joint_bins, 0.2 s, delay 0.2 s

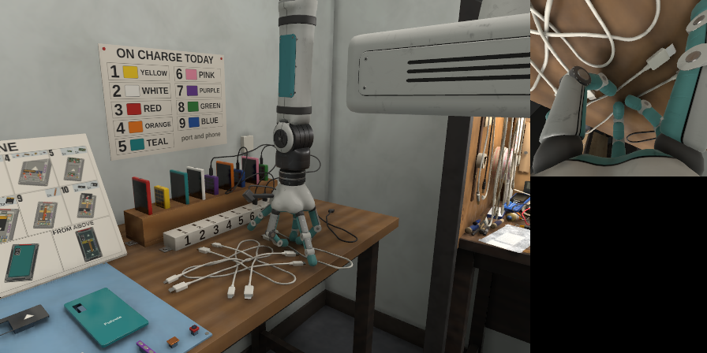R joints 8 59 118 -1 1 94, 442 -53 9, 2 0 -100, -20 -98 0, 21, tips 0 -18 133, 112 -37 129, 11 15 133, -11 15 133, -110 -36 132. Torso joints 851. Base. Camera -31 560 354, 65 -72 -23, -74 -67 -1

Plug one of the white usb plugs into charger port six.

129 126 129 148 131 108 33 128 128 128 128 128 128 128 128 128 128 128 128 127 128 127 128 128 128 128
